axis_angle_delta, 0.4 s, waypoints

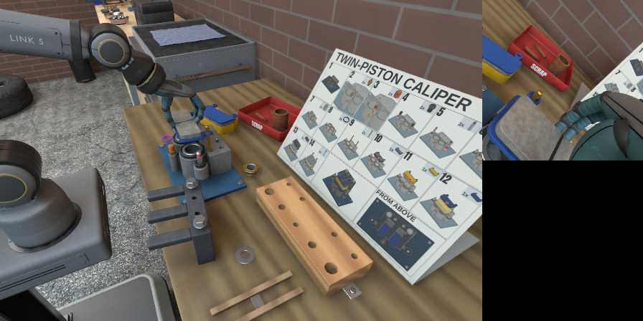R 419 1 144, 1 2 -100, 100 0 1, 41, tips 13 12 104, 19 65 105, 5 65 105. Base. Camera 305 -563 457, 32 72 -62, 90 -43 -3

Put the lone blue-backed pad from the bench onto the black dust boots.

position: 0.0 0.0 -3.7; rotation: -0.79 0.61 -0.02 0.4; gripper: 2.6; thumb: 0.0 1.8 -0.3; index: -0.1 -1.0 -0.2; middle: -0.1 -0.8 -0.2
base: 0.0 0.0 0.0
